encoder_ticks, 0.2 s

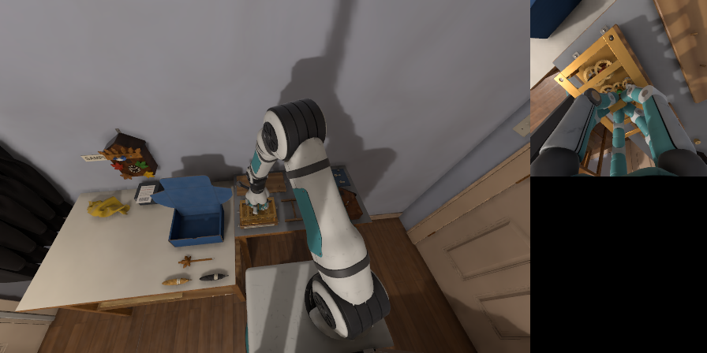R joints -19 44 112 2 24 107, 507 159 979, 0 1 -100, 1 -100 -1, 9, tips 0 -13 146, 18 -5 146, 7 10 145, -7 10 145, -20 -6 146. Torso joints 889. Base. Camera 18 180 1829, 62 -7 -78, -11 -99 0
1833,2544,3326,2074,2320,3260,9,0,-13,146,18,-5,146,7,10,145,-7,10,145,-20,-6,146,889,0,0,2048

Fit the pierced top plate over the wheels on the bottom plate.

1835,2553,3323,2079,2314,3252,6,0,8,132,-10,1,127,0,-13,130,-1,-12,130,8,1,127,889,0,0,2048
